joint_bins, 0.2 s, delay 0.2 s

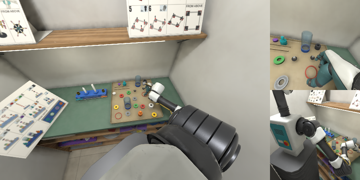R joints -16 42 101 14 -47 75, 415 -461 59, 28 25 -93, 67 -75 0, 47, tips 15 4 124, 15 89 125, 6 44 75, -10 40 66, -21 39 60. Torso joints 442. Base. Head -38 50. Camera 51 -53 720, 51 -39 -77, -62 -79 0

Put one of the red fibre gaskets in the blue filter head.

131 122 120 126 133 123 126 128 128 128 128 128 128 128 128 128 128 128 128 128 128 128 128 128 128 128 128 128
